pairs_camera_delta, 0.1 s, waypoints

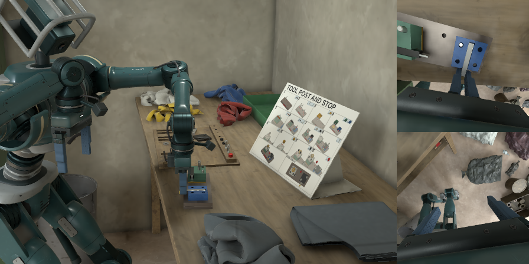R -292 62 1234, 0 95 32, -25 31 -92, 110. L -46 172 1569, 0 95 32, 4 32 -95, 9. Base. Camera 1519, 0 -95 -32

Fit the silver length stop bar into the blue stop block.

R: position x=+0 y=+0 z=+0 | L: position x=+0 y=+0 z=+0 rotation rx=+0.0 ry=-0.2 rz=+0.0 grip=+46 | base forward=+0 left=+0 turn_left=+0.0
